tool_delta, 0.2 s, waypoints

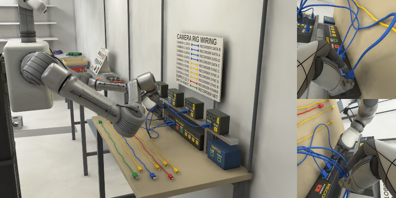R 67 475 1593, 61 76 22, -34 0 94, 4, tips 16 36 135, 17 64 136, 7 49 68, -11 47 60. L 69 609 1779, 62 76 19, -35 5 94, 4, tips 16 -36 134, 17 -65 136, 7 -48 68, -11 -47 60. Base. Camera 652, 0 27 96, 100 0 0

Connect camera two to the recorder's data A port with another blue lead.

R500500500500500500496t502521493i504480493m500500500r500500500 L497502502501500503496t506483494i503517493m500499500r500500500 B500500500
